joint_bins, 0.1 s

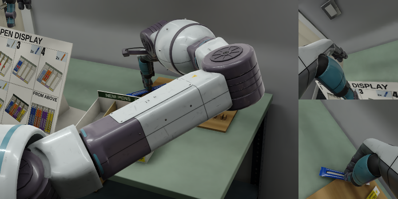R joints -27 120 56 96 87 -42 24, 850 -364 36, 2 1 -100, 97 25 2, 0, tips 20 50 153, 25 65 155, 9 55 86. L joints 142 28 -73 96 72 -98 64, 783 7 322, 0 0 -100, -100 0 0, 119, tips 22 14 152, 30 -130 154, 6 -130 154. Torso joints 272. Base. Camera -589 -543 852, 85 10 -52, 9 -99 -5

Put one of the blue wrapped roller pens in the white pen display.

129 130 126 127 120 127 143 0 128 128 128 128 128 128 128 128 128 128 128 128 128 128 128 128 255 128 128 128 128 128 128 128 128 128 128 128 128 128
